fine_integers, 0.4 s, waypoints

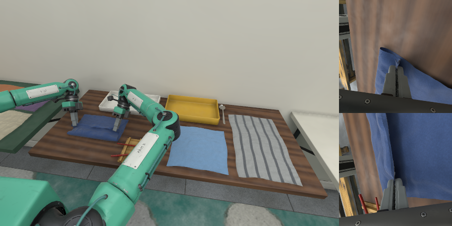R 623 -109 37, -54 27 -80, 82 -5 -58, 2. L 640 125 31, -58 -19 -79, 81 -6 -58, 2. Base. Camera -41 -431 698, 78 4 -62, 8 -100 4
62272,-10901,3683,-19029,-16551,3296,207,64003,12508,3117,-19324,-19314,8312,209,0,0,0

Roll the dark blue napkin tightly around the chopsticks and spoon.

62391,-10936,3634,-19023,-16518,3259,348,64119,12507,3020,-19329,-19440,8354,350,-4,3,2
